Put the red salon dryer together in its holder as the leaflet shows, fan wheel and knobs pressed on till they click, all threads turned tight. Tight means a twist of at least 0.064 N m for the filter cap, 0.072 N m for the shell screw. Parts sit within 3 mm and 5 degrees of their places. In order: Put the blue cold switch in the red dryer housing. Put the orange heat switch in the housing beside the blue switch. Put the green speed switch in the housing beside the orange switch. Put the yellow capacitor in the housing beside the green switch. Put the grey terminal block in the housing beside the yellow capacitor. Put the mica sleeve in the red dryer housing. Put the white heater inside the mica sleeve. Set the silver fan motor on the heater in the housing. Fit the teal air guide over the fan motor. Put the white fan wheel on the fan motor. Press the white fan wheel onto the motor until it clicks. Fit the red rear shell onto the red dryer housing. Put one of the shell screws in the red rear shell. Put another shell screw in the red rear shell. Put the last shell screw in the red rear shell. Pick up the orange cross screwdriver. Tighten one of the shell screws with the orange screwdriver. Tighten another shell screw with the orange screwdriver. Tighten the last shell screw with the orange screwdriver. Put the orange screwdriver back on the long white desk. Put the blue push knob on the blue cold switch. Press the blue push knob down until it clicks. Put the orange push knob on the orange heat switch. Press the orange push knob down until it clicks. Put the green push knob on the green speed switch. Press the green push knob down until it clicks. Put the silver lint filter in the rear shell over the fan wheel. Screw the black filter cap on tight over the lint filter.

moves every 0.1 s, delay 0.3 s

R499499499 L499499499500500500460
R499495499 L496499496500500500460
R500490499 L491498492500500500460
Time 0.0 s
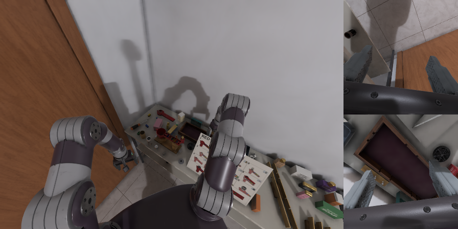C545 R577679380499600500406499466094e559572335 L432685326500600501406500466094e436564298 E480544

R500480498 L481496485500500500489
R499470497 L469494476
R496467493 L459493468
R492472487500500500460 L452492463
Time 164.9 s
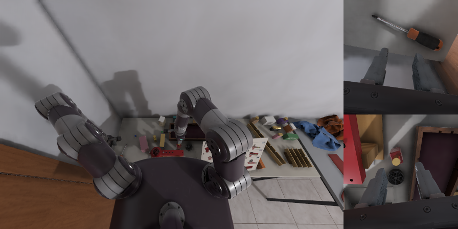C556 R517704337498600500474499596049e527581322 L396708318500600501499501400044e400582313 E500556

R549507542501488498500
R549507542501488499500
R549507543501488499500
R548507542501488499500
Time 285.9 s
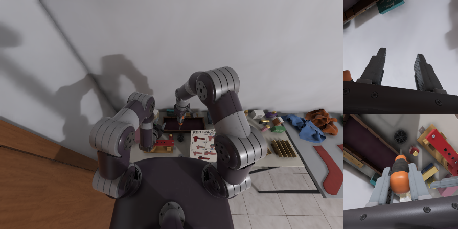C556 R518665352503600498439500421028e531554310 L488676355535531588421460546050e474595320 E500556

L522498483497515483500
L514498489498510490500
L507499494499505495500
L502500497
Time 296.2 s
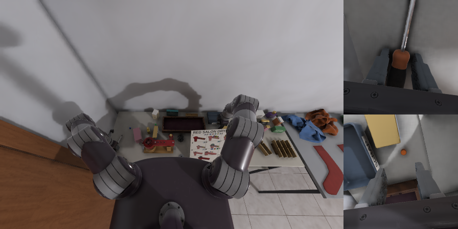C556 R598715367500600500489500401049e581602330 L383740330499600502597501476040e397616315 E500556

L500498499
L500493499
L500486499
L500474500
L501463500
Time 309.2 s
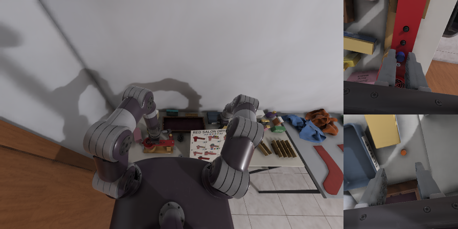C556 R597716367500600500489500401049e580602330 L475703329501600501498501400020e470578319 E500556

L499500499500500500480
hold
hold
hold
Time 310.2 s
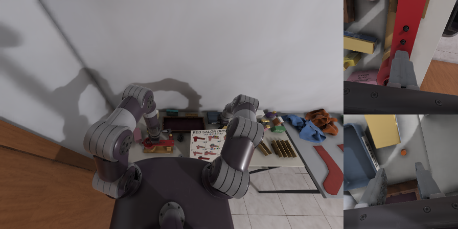C556 R597716367500600500489500401049e580602330 L474704329500600501498501400000e470578319 E500556

L499512500
L500513500
hold
R499500501 L499500501500500500510
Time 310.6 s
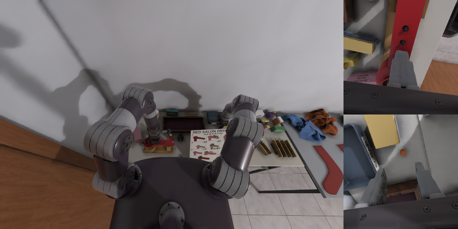C556 R597716368500600500489500401049e580603331 L474704330501600501498501400000e470579320 E500556

L499500501500500500505
hold
hold
hold
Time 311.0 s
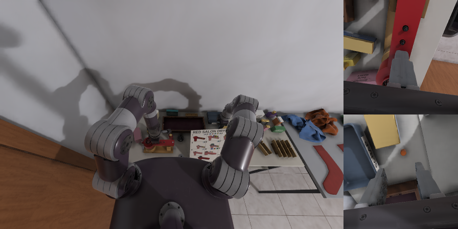C556 R597716367500600500489500401049e580602330 L474704329500600501498501400000e471578319 E500556

L499502498
L499504499
L499507498
L499509498
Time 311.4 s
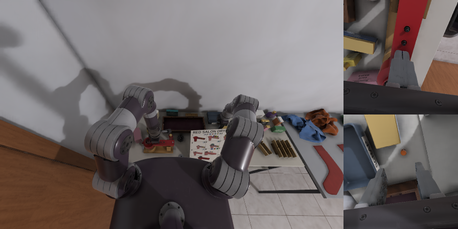C556 R597716367500600500489500401049e580602330 L474704330500600502498502400000e471578319 E500556

L499511498
L499512498
hold
hold
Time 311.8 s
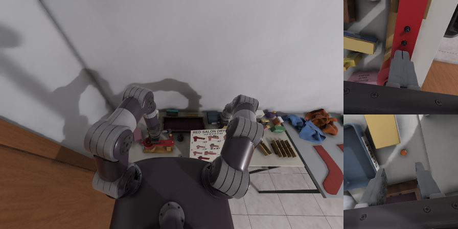C556 R597716368500600500489500401049e580603331 L474704330500600502498502400000e470579320 E500556

hold
R500504497500500500472 L499507498
R500511494 L499502498
R500522495 L499497498
R500531496 L499494498
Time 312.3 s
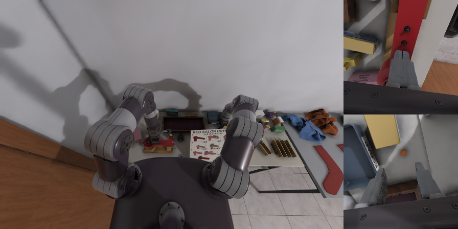C556 R597717367499600500489500401041e580603331 L474704330500600502498502400000e471579320 E500556

R499535496 L499494499
R499534498
R499528499
R499521499
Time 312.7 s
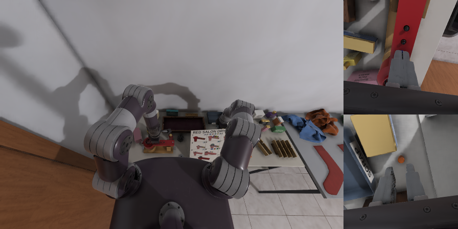C556 R598730365499600499489499401021e581615330 L474702329500600502498502400000e471577319 E500556

R499513499
R499508499 L499499498
hold
hold
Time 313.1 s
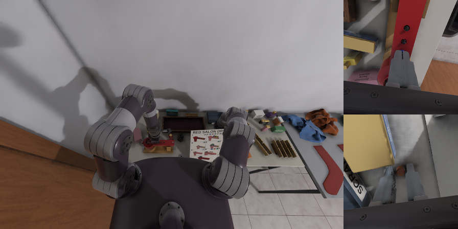C556 R598740365499600499489499401021e581625329 L474702329500600501498501400000e470577319 E500556

R499499499500500500488
hold
hold
hold
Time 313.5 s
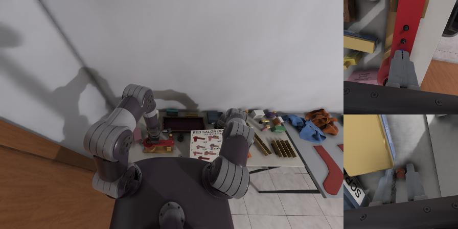C556 R598741365499600500489500401020e581626329 L474702329500600501498501400000e471577319 E500556

hold
R499499499500500500495
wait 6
R499492499 L499495500
R499484499 L497490501
R499470500 L489488505
R498458499 L479488511
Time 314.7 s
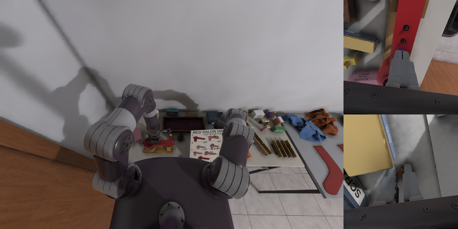C556 R598739365499600500489500401014e580625329 L474701329500600501498501400000e470576319 E500556

R497450499 L467490519
R493450499 L459494524499500500500
R483461500 L457496524
R472475500 L460497522
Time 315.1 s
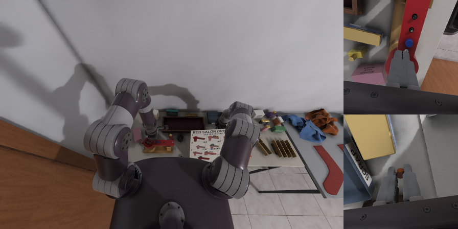C556 R597724365500600500489500401014e580608330 L466696335501600501498501400000e463571323 E500556

R458484500500499500500 L466498518
R446488499500498500500 L473498514500500501500
R439489499 L482498510
R436489499500499501500 L489498506
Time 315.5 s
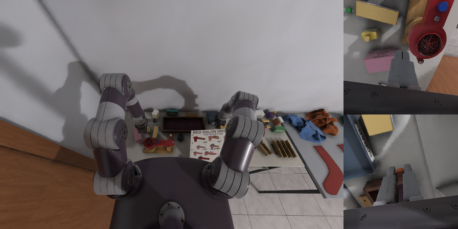C556 R586711365500600500489500401014e573595330 L449695345501600500498500400000e449571327 E500556

R436490497500498501500 L495499502
R437491494
R437491490500499501500 L500499499
R437491486501499501500
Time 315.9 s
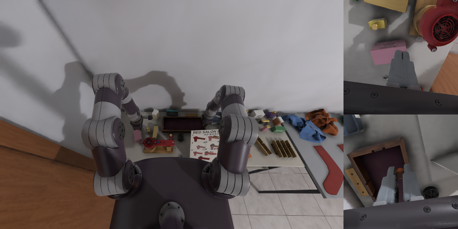C556 R559707364501600500492500400014e555588332 L444694348500600500498500400000e446571328 E500556

R438492481501498501500
R440493477
R441494473499499501500
R443494470499498501500
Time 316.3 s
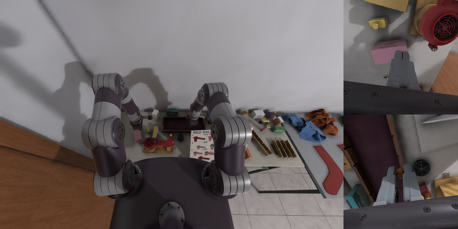C556 R532703359501600501494501400014e536583329 L444694348500600500498500400000e446571328 E500556

R444495466500498501500
R446496464
R449496465500499501500
R453497465
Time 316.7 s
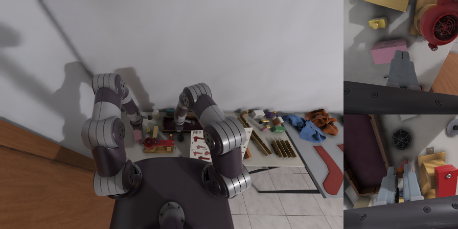C556 R507701346501600501496501400014e518579321 L444694348500600500498500400000e446571328 E500556

R461497470500499501500
R469497477
R479498485499499501500
R488499490
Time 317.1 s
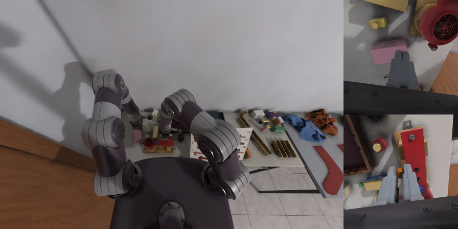C556 R485699331501600502497502400014e504578311 L444694349500600500498500400000e446571328 E500556

R495499495
hold
hold
hold
